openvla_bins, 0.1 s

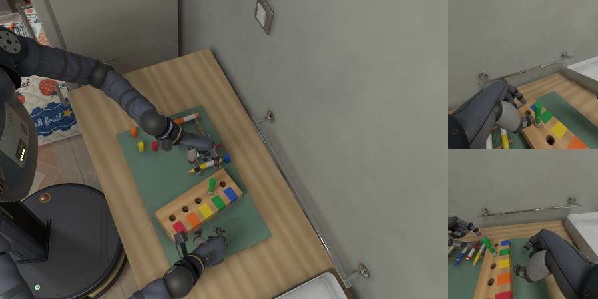R -46 231 1146, -20 -28 94, 98 -11 17, 16, tips 15 25 125, 15 69 126, 7 44 74, -10 40 66, -21 40 59. L -51 59 1242, 24 82 53, -95 32 -7, 16, tips 15 -25 124, 15 -69 126, 7 -44 70, -10 -41 62, -22 -39 56. Base. Camera 1302, 9 -46 -88

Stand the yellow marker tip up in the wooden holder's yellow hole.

128 128 128 128 128 128 41 128 128 128 128 128 128 128 128 128 128 128 128 128 128 128 127 126 132 145 141 140 44 128 128 128 128 128 128 128 128 129 128 128 128 128 128 128 128 128 128
